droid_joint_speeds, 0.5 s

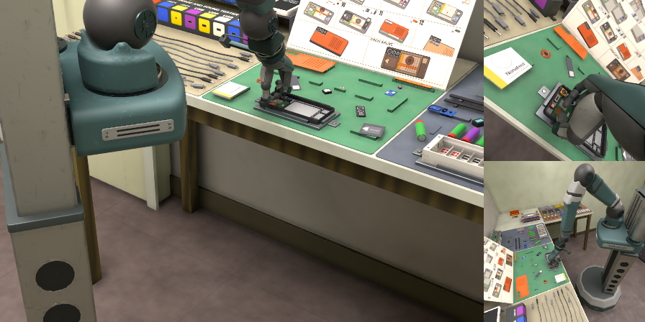R joints -36 43 124 -17 0, 426 280 18, -10 -8 -99, 80 58 -13, 6, tips 18 31 106, 18 60 107, 7 44 69. Torso joints 694. Base. Camera -100 -1131 767, 26 82 -51, 95 -30 0

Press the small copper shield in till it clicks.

[0.01, -0.21, 0.13, 0.11, -0.01, 0.77, -0.002, -0.025, 0.002, -0.003, 0.032, 0.000, 0.000, 0.001, 0.009, 0.000, 0.000, 0.000, 0.000]
